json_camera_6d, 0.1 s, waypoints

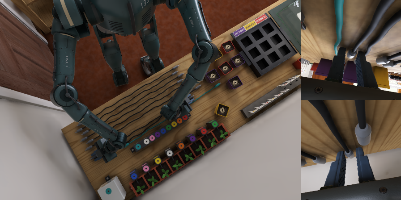R -275 284 987, -66 50 55, 53 84 -12, 19. L 211 -10 1044, 62 -32 72, -56 -82 11, 19. Base. Camera 1040, 2 -15 -99
{"right": {"position": [-0.275, 0.284, 0.987], "rotation": [0.522, -0.218, 0.824, 0.534, 0.837, -0.117], "gripper": 0.019}, "left": {"position": [0.211, -0.010, 1.044], "rotation": [-0.557, 0.470, 0.684, -0.557, -0.823, 0.112], "gripper": 0.019}, "base": [0.000, 0.000, 0.000]}

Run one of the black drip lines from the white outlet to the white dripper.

{"right": {"position": [-0.275, 0.284, 0.989], "rotation": [0.527, -0.214, 0.823, 0.525, 0.843, -0.117], "gripper": 0.019}, "left": {"position": [0.210, -0.009, 1.045], "rotation": [-0.560, 0.470, 0.682, -0.555, -0.824, 0.112], "gripper": 0.019}, "base": [0.000, 0.000, 0.000]}
